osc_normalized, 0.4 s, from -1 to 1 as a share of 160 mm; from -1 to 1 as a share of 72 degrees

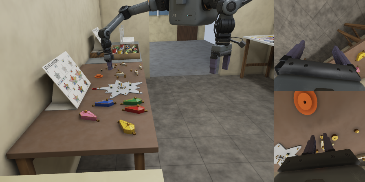R 417 -479 69, -6 6 -100, -68 -73 0, 28. L 300 450 244, 0 0 -100, 100 0 0, 94. Base. Camera 1183 987 545, -53 -75 -39, -81 59 -4

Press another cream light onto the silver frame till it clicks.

[-0.023, -0.620, 0.000, 0.025, 0.010, -0.577, 0.40, 0.000, 0.000, 0.000, 0.000, 0.000, 0.000, -1.00, 0.000, 0.000, 0.000]
